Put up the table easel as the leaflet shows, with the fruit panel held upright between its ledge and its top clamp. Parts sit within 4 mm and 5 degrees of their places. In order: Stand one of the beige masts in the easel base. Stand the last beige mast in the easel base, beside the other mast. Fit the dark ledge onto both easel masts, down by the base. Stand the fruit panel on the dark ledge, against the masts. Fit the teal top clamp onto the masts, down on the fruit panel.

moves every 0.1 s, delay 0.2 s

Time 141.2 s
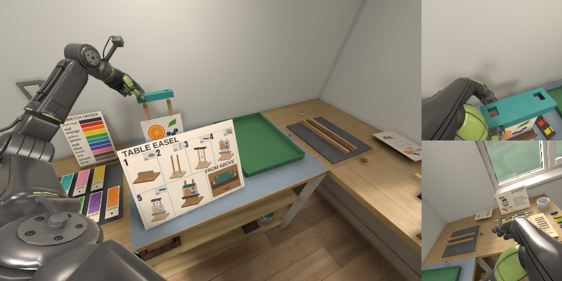C542 R611546272488554583599506510096t515488623i521606624m504606625r487607622l472604602e622555169 L432582405555583505536481409039t515481624i524428625m507428625r490457556l478458551e399571313 E529541

L501512496
L501512497
L501513497
L501516496
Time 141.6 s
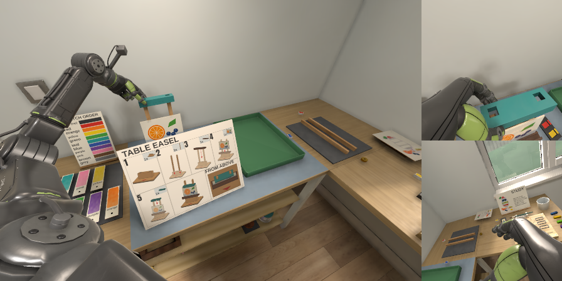C542 R611546272488554583599506510096t515488623i521606624m504606625r487607622l472604602e622555170 L432588406555583505537482409039t515481624i524428625m507428625r490457556l478458551e397572311 E529541

L502522496499500500500
L502526497497500499500
L501524497
L500520498498500499500
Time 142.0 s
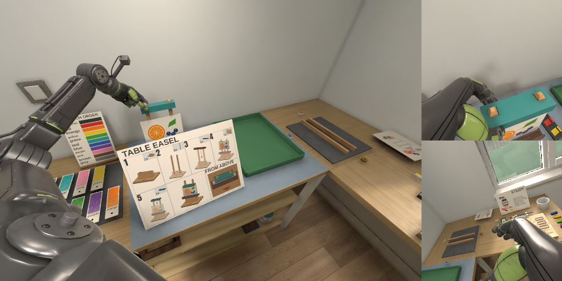C542 R611546272488554583599506510096t515488623i521606624m504606625r487607622l472604602e622555170 L432597405555583504537480409039t515481624i524428625m507428625r490457556l478458551e395573309 E529541

L500514498
L500510499
L500505499
L500501500
